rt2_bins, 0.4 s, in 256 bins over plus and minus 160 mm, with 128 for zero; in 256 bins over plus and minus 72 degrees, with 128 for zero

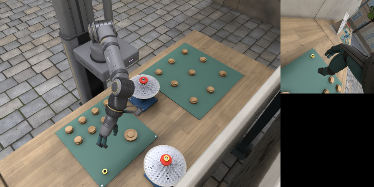R 557 -349 152, -1 0 -100, 15 -99 0, 45, tips 13 10 104, 20 68 105, 6 69 105. Base. Camera 915 -550 892, -45 46 -77, 70 71 1

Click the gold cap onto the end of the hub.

0 142 95 89 129 128 155 109 128 128 128 128 128 128 128 128 128 128 128 128
